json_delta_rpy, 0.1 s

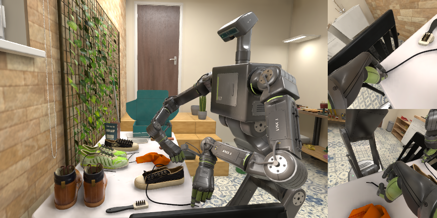R 261 -170 36, -29 -17 -94, -51 86 0, 7, tips 17 32 106, 18 63 108, 6 44 75, -10 40 66, -21 39 60. L 326 169 19, 17 -9 -98, -50 -87 -1, 0, tips 16 -38 125, 16 -54 126, 6 -44 68, -10 -41 60, -22 -41 54. Base. Camera 643 811 467, -29 -95 -13, -96 29 2

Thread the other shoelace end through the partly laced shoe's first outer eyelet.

{"left": {"grip": 0.05, "thumb": {"thumb_x": -0.4, "thumb_y": 1.1, "thumb_z": -0.3}, "index": {"index_x": -0.6, "index_y": -1.8, "index_z": 0.0}, "middle": {"middle_x": 0.0, "middle_y": 0.1, "middle_z": 1.9}, "ring": {"ring_x": 0.1, "ring_y": 0.3, "ring_z": 1.2}}}
